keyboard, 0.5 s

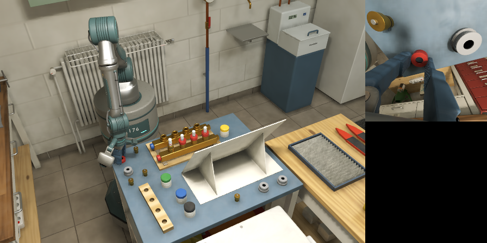R -358 1098 1087, -16 99 4, -23 1 -97, 34. Base. Camera 1973, -3 63 78, 100 5 0

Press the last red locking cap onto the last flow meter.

> d68 r62 s1 q3 x10
